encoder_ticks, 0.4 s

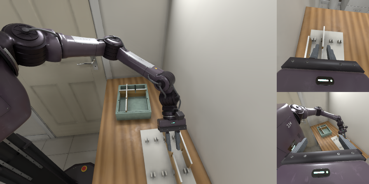R joints 50 68 -13 136 -55 46 -91, 317 -63 516, -10 92 -38, 99 11 0, 110. L joints 53 64 -70 78 -46 20 -138, 567 298 109, 33 -58 -74, -87 -50 0, 26. Torso joints 839. Base. Camera 547 5 635, -32 69 -64, 92 40 -2
2618,2822,1902,3590,1423,2573,1018,110,2653,2771,1251,2940,1525,2275,475,26,839,0,0,2048

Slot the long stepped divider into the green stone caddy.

2618,2822,1902,3590,1423,2573,1019,110,2638,2753,1243,2914,1544,2278,461,26,839,0,0,2048
